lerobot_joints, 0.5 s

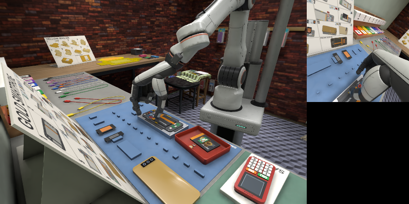R joints 7 3 113 -59 62 80, 580 -175 58, 12 2 -99, 21 -98 0, 31, tips 21 30 176, 22 102 178, 9 62 105, -14 57 94, -30 55 84. Torso joints 369. Base. Camera 1014 154 344, -75 -52 -41, -57 82 -1
{"j1.pos": 7.0, "j2.pos": 3.1, "j3.pos": 112.7, "j4.pos": -59.3, "j5.pos": 62.0, "j6.pos": 79.7, "grip.pos": 23, "thumb_x.pos": 21.4, "thumb_y.pos": 29.6, "thumb_z.pos": 176.4, "index_x.pos": 21.8, "index_y.pos": 101.7, "index_z.pos": 178.0, "middle_x.pos": 9.1, "middle_y.pos": 61.7, "middle_z.pos": 105.3, "ring_x.pos": -14.0, "ring_y.pos": 56.9, "ring_z.pos": 93.8, "little_x.pos": -30.2, "little_y.pos": 55.4, "little_z.pos": 84.2, "t1.pos": 369.4, "forward.pos": 0.0, "left.pos": 0.0, "turn_left.pos": 0.0}

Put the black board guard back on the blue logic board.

{"j1.pos": 16.5, "j2.pos": 5.8, "j3.pos": 109.5, "j4.pos": -43.7, "j5.pos": 41.5, "j6.pos": 54.4, "grip.pos": 23, "thumb_x.pos": 21.5, "thumb_y.pos": 29.7, "thumb_z.pos": 176.1, "index_x.pos": 21.7, "index_y.pos": 103.2, "index_z.pos": 178.1, "middle_x.pos": 8.1, "middle_y.pos": 61.7, "middle_z.pos": 105.6, "ring_x.pos": -14.0, "ring_y.pos": 57.0, "ring_z.pos": 94.0, "little_x.pos": -30.1, "little_y.pos": 56.2, "little_z.pos": 84.5, "t1.pos": 369.4, "forward.pos": 0.0, "left.pos": 0.2, "turn_left.pos": 0.0}
